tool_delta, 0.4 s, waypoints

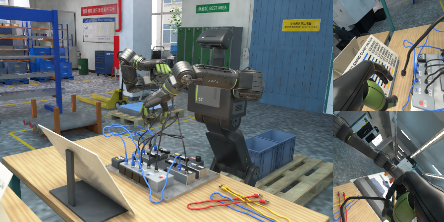R 5 176 1257, 44 79 -42, 77 -58 -28, 0, tips 17 34 107, 20 49 108, 6 45 63, -10 43 56, -22 42 51. L -33 293 1102, 4 97 23, 99 0 -16, 35, tips 15 -22 124, 24 -72 125, 6 -71 125, -10 -40 66, -21 -39 59. Base. Camera 612, 1 23 97, 100 -3 0

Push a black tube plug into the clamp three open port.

R508511509498505493500t502517490i503485488m500500500r500500500l501499500 L500500500500500500501t500500500r500500500l500500500 B500500500
